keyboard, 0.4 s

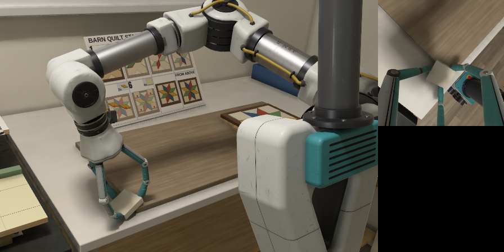R -106 509 702, 25 95 20, 78 -7 -62, 61, tips 0 -34 199, 33 18 200, -34 19 199. Base. Camera 1316, 3 41 91, 100 -7 0

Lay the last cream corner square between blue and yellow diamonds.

> d9 r25 w8 e2 x15 index 0 1 0 middle 0 1 0
